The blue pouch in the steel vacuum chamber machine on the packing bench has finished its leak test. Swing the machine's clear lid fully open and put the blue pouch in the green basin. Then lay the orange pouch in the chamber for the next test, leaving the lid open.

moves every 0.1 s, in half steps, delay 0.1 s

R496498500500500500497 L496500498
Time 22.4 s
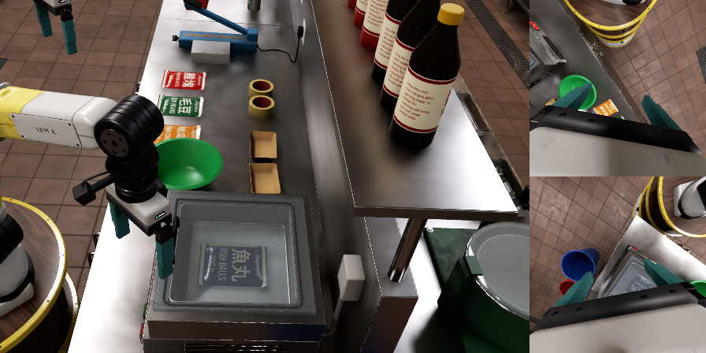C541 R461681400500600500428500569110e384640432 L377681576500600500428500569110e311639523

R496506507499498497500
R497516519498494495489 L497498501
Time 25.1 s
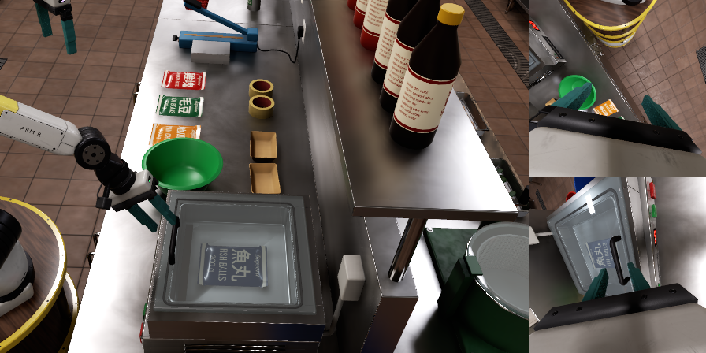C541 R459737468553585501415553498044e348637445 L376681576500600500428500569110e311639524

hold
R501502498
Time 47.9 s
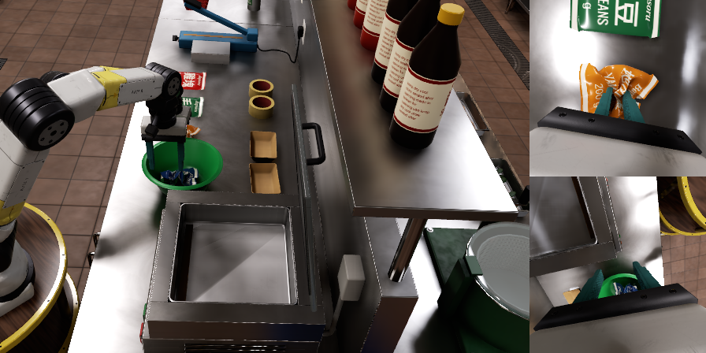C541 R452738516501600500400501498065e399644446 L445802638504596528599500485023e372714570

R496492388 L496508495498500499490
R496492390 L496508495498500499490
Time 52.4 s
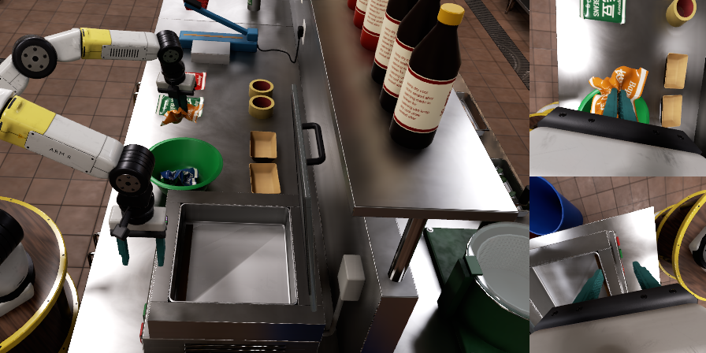C541 R451734434500600500400500498065e368637440 L455751601511597522598493484006e366678553

R495494403 L529470394493500492500
R496496424 L529470394493502492500
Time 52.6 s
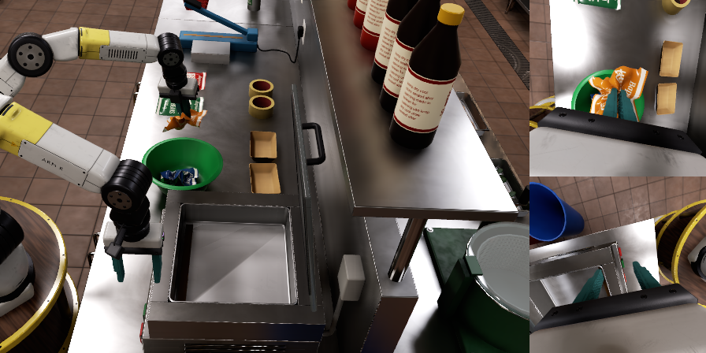C541 R451733422500600500400500498065e369637439 L459748590514597519598489484004e366674549

R496496451 L530472396492502494500
R497496476 L530472396492502494500
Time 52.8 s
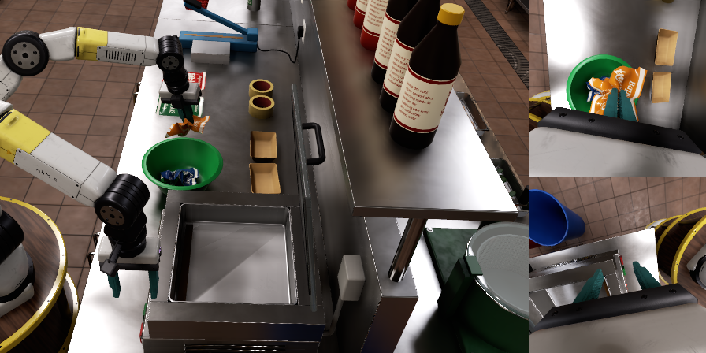C541 R451733412500600500400500498065e371637438 L463744575517597516598485484004e366670543

L530472396495500493500
L529474394495500493500
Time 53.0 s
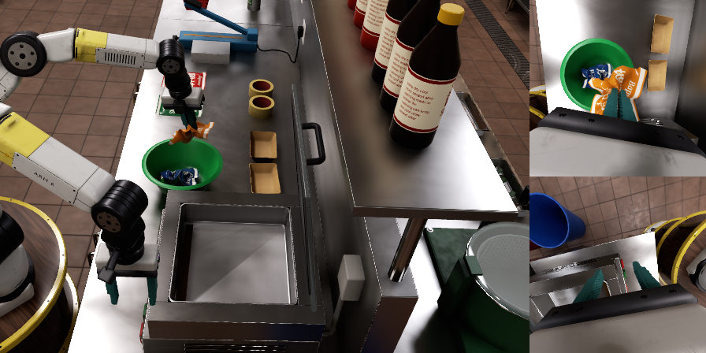C541 R451732410500600500400500498065e371637438 L467742564519597513597483484005e367669539

L530476392493502492500
L531478395493502492500
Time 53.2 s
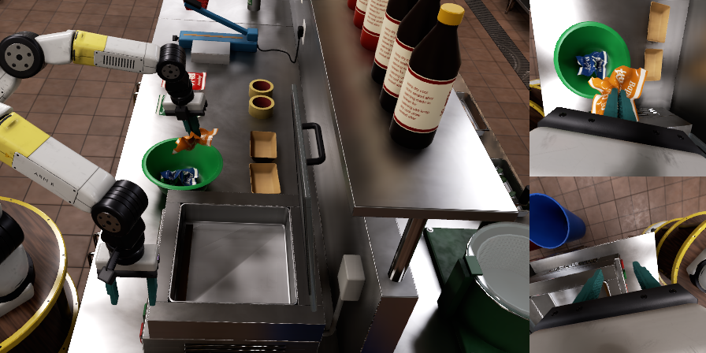C541 R451732410500600500400500498065e371637438 L470740555521597512597481484004e367668537

L531480395493502492500
L532484393493502492500
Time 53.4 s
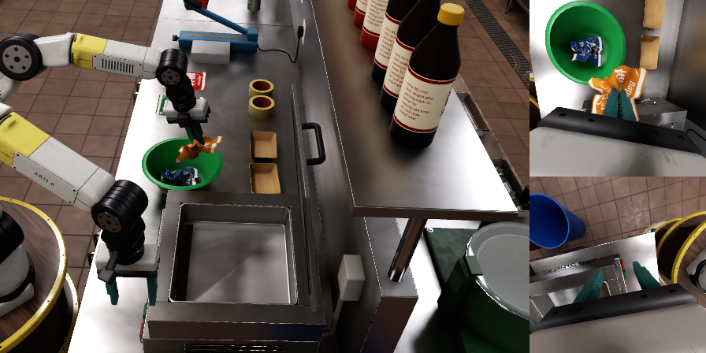C541 R451732410500600500400500498065e371637438 L473738544524597509596478484004e369667533

L532486393493502492500
L530490392493500492500
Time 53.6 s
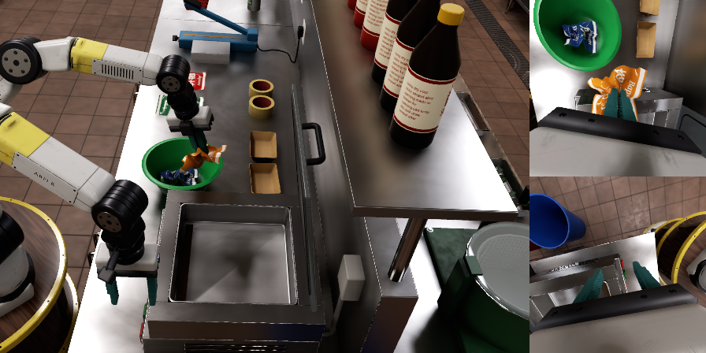C541 R451732411500600500400500498065e371637438 L478736529527596506595474484005e372667526

L529494394493500492500
L531494395493502492500
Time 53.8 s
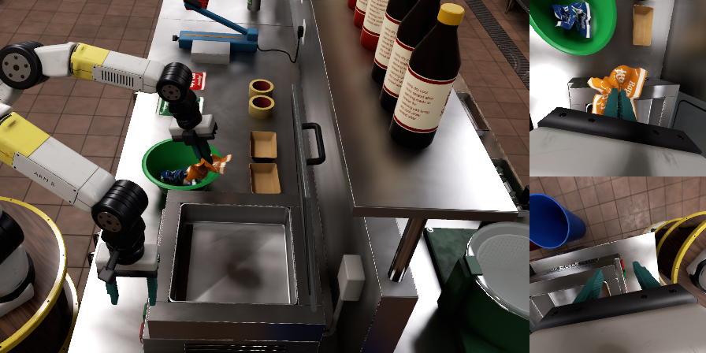C541 R451732411500600500400500498065e371637438 L481735520529596504595472484005e373667524

L532494393493502492500
L530494392493502492500
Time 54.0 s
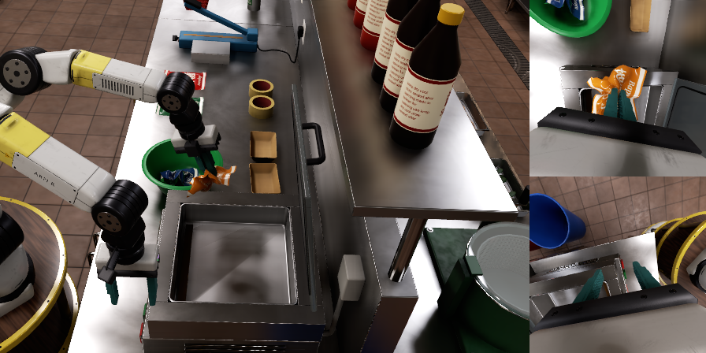C541 R451732411500600500400500498065e371637438 L486735506532595501594468485004e377670517

L530494392495500493500
L531496395495500493500
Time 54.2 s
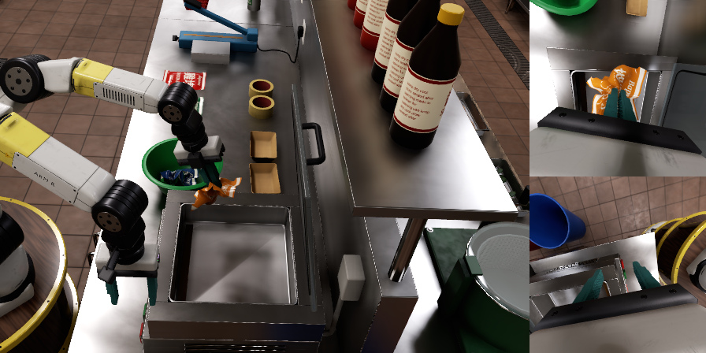C541 R451732411500600500400500498065e371637438 L488735497534594499593466485004e378670514

L533502396494502490500
L535526410494502490500
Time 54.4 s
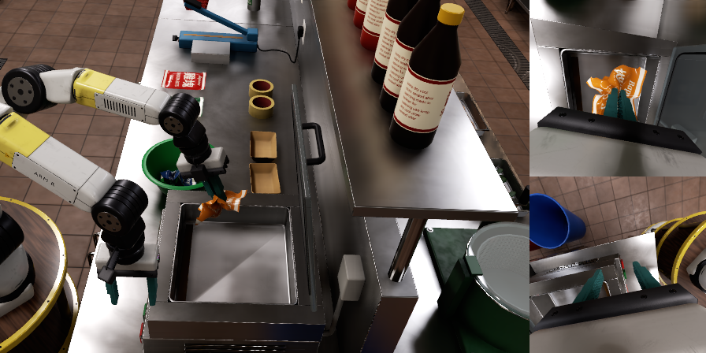C541 R451732411500600500400500498065e371637438 L492735485536593497592464486004e382674507

L533554427
L532580456497500496500
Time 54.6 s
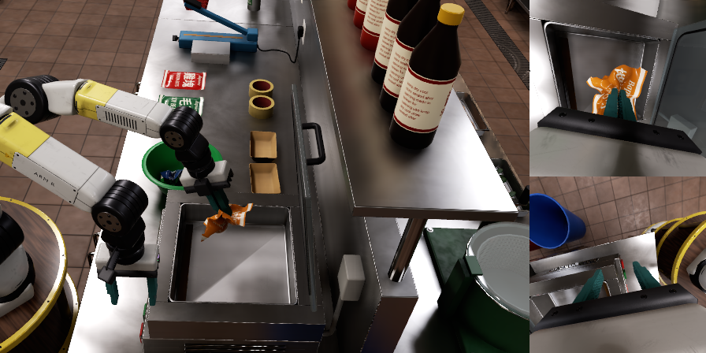C541 R451732411500600500400500498065e371637438 L496737475539592495591461486004e385677502

L526590480
L518584496
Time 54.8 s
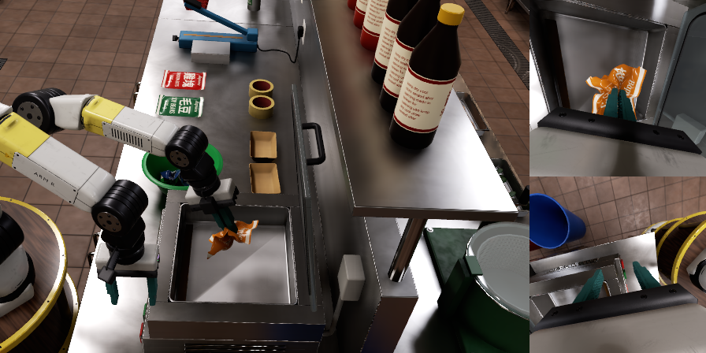C541 R451732411500600500400500498065e371637438 L500746469540592494591460486004e388683499

L509568500
L502552501
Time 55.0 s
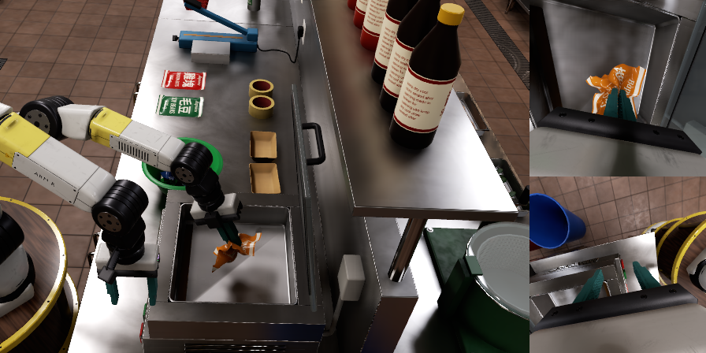C541 R451732411500600500400500498065e371637438 L503756468540591494590460486004e391687498

L497538501500500500540
L496524500500500500540
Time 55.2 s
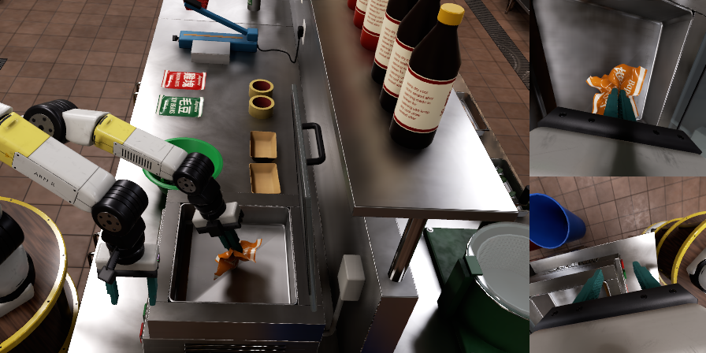C541 R451732411500600500400500498065e371637438 L503762468540591493590459486004e392689499

L496510500500500500540
L496502500500500500540
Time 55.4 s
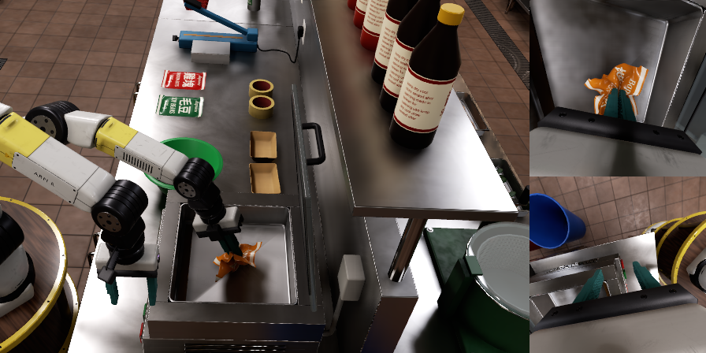C541 R451732411500600500400500498065e371637438 L503765468540591493590459486004e392690499

L496500500500500500540
L498498499501500498540
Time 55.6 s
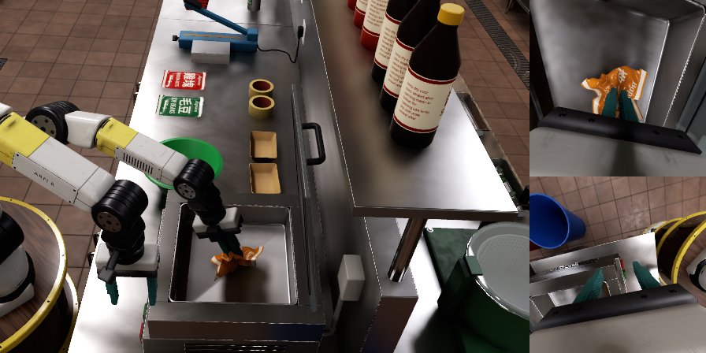C541 R451732411500600500400500498065e371637438 L503766468540591493590460486019e393690499

L496498500500500500539
hold
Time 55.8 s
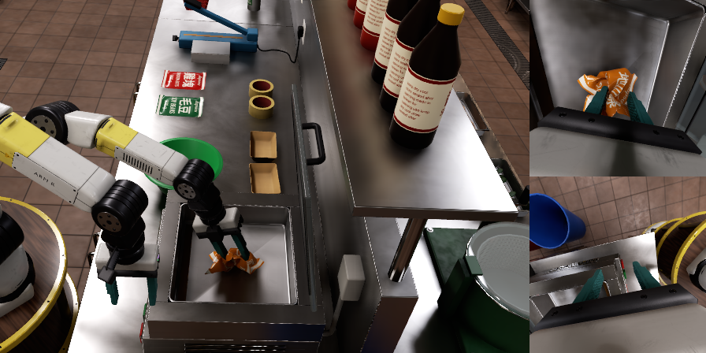C541 R451732411500600500400500498065e371637438 L503766468540591494590459486044e392690499

L497500501500500500500
hold
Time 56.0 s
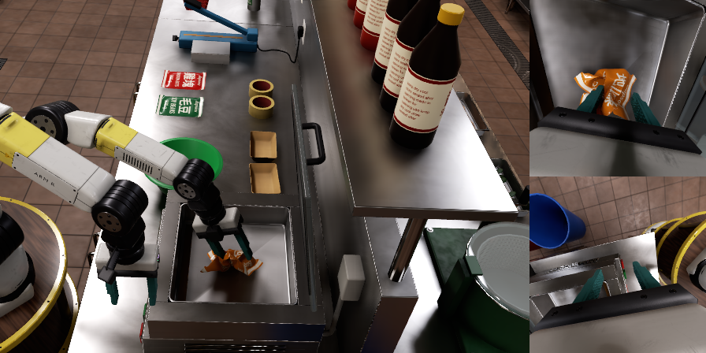C541 R451732411500600500400500498065e371637438 L503766468540591493590459486071e392690499

hold
L496498500
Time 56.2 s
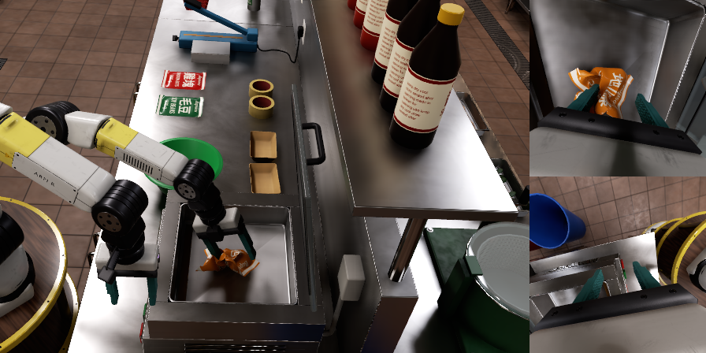C541 R451732411500600500400500498065e371637438 L503766468540591493590460486079e393690499

hold
hold
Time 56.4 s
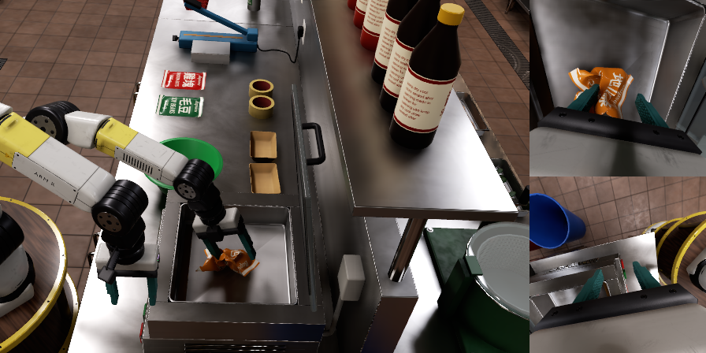C541 R451732411500600500400500498065e371637438 L503766468540591493590460486079e393690499

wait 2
L496482500
L494462499
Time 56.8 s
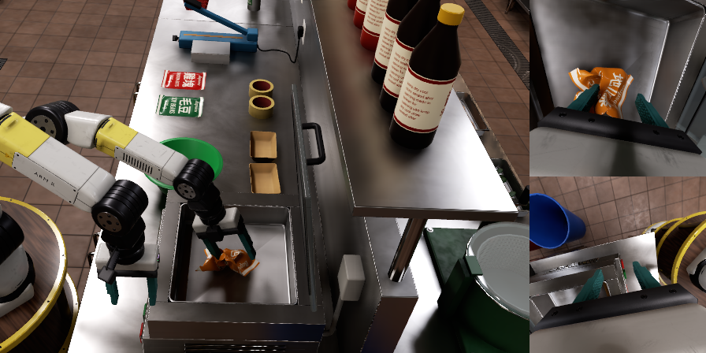C541 R451732411500600500400500498065e371637438 L503766468540591493590459486079e392690499

L491432500
L487410500
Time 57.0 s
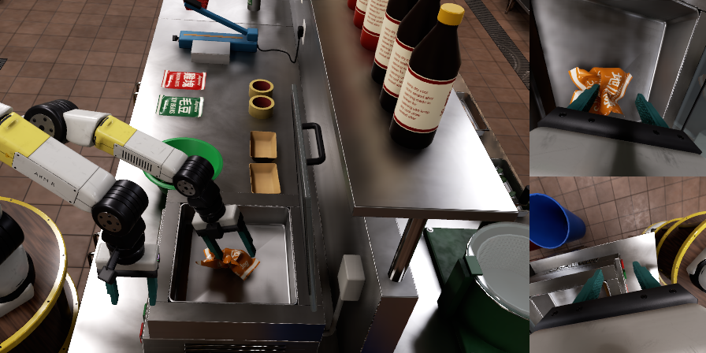C541 R451732411500600500400500498065e371637438 L503762468540591493590459486080e392689499

L474398502
L461400502
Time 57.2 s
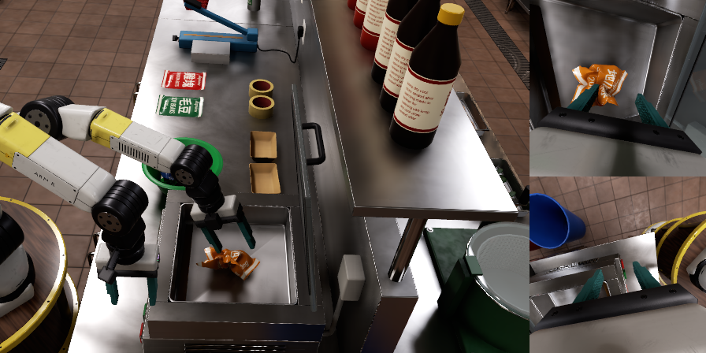C541 R451732411500600500400500498065e371637438 L502753468540591493590459486080e390685499

L442408504
L424422504
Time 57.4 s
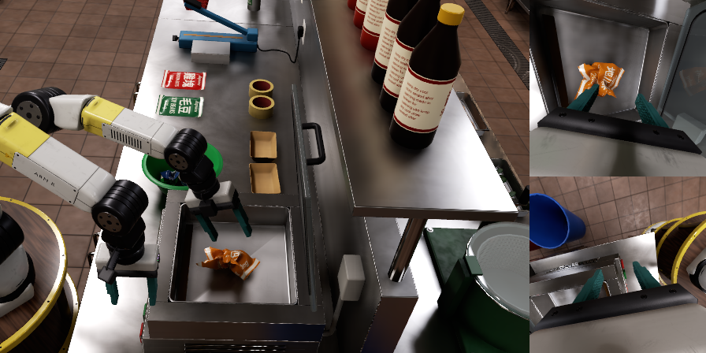C541 R451732411500600500400500498065e371637438 L498742469540591493590459486080e386679499

L414436506
L416448506e434434532
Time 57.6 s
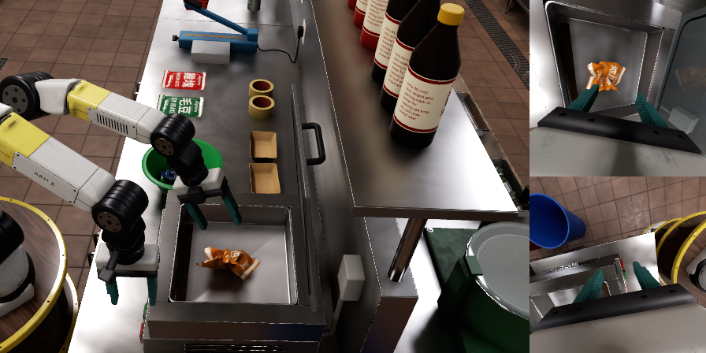C541 R451732411500600500400500498065e371637438 L490733469540591493590459486080e379670502

L434464507
L455476504
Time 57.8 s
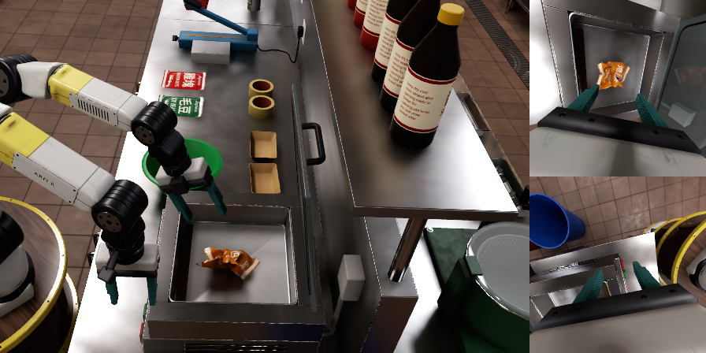C541 R451732411500600500400500498065e371637438 L480726470541591493590459486080e368660507

L478488500
hold
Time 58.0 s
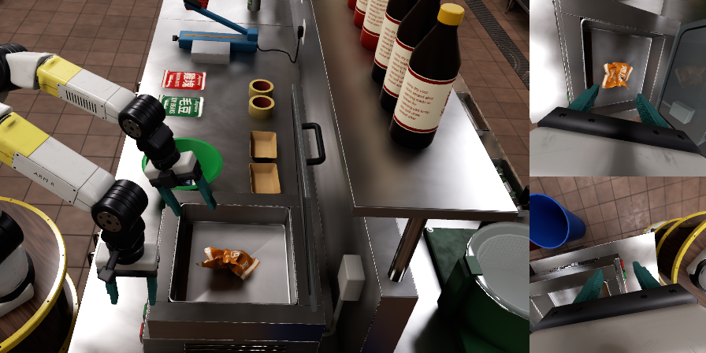C541 R451732411500600500400500498065e371637438 L476725470541591494590459486080e367659507

L496498498
hold
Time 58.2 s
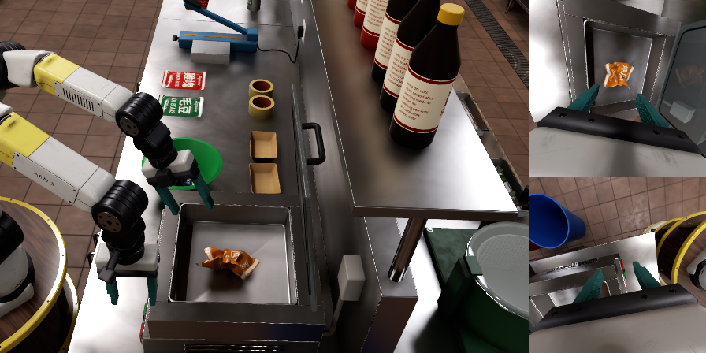C541 R451732411500600500400500498065e371637438 L476724470540591493590459486080e366658507

L496498500
hold
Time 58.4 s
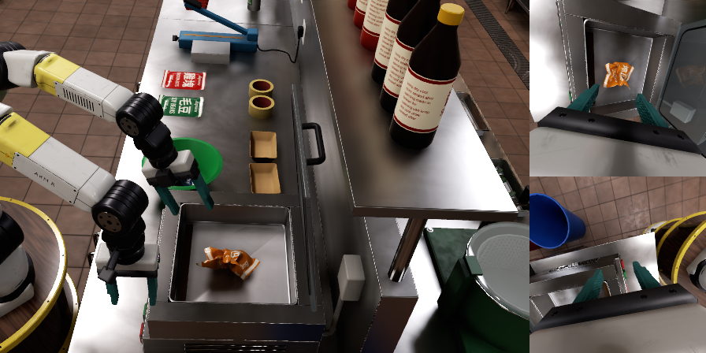C541 R451732411500600500400500498065e371637438 L476724470540591493590459486080e366658507

hold
hold
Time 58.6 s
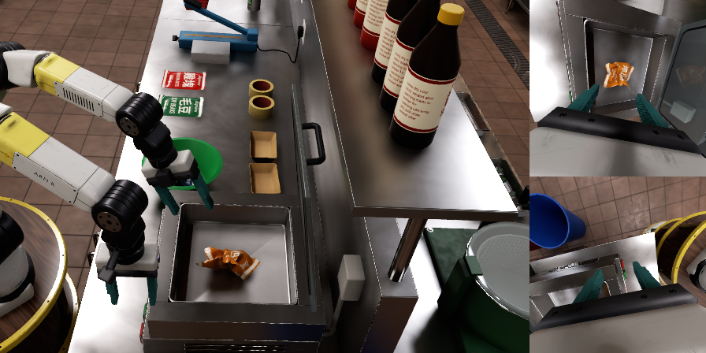C541 R451732411500600500400500498065e371637438 L476724470540591493590459486080e366658507

hold
hold
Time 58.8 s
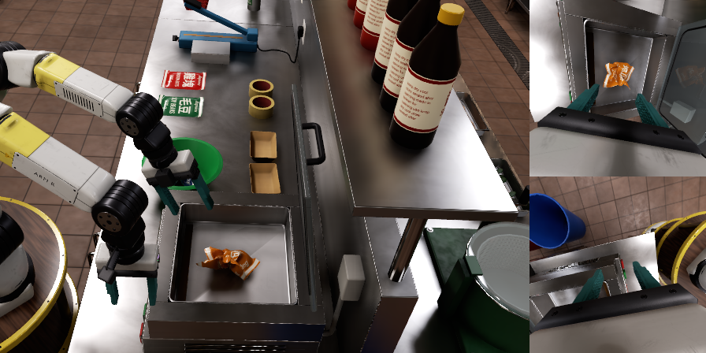C541 R451732411500600500400500498065e371637438 L476724470540591493590459486080e366658507

hold
hold
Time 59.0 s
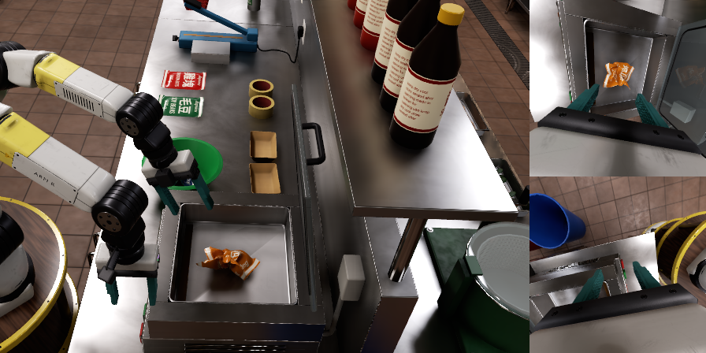C541 R451732411500600500400500498065e371637438 L476724470540591493590459486080e366658507

done
